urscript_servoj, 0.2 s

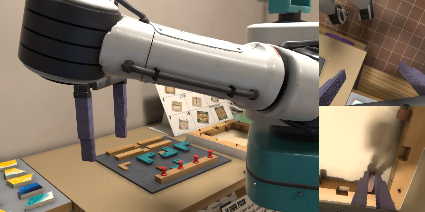R joints 74 117 -101 94 -83 78 4, 114 -633 32, -20 11 -97, -51 -86 0, 15. L joints 108 40 -89 109 107 -97 71, 405 150 241, 0 0 -100, 0 100 0, 128. Torso joints 355. Base. Camera 104 704 458, 31 -92 -23, -95 -32 -2
servoj([1.2952, 2.0482, -1.7612, 1.6324, -1.4433, 1.3589, 0.0755]) # right
rq_move(226) # right
servoj([1.8851, 0.6949, -1.5555, 1.9076, 1.8715, -1.6933, 1.2328]) # left
rq_move(0) # left
set_torso([0.355])
set_base([0.000, 0.000, 0.0000])

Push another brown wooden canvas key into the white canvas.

servoj([1.2916, 2.0533, -1.7742, 1.6444, -1.4487, 1.3399, 0.0816]) # right
rq_move(254) # right
set_base([0.000, 0.000, 0.0003])
